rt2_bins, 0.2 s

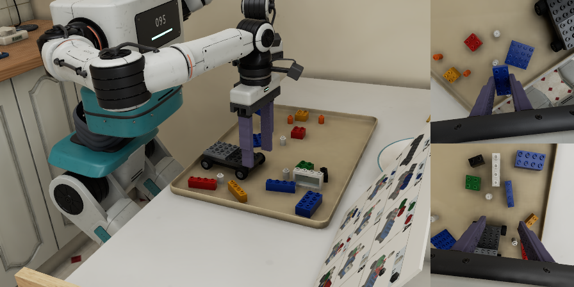R 437 -135 826, 0 0 -100, -18 -98 0, 72. L 357 108 835, 0 1 -100, -56 -83 0, 30. Base. Camera 744 -976 1310, -39 80 -45, 91 40 -7

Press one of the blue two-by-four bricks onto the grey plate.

0 162 111 128 130 128 130 112 137 90 128 129 128 74 218 128 128 128
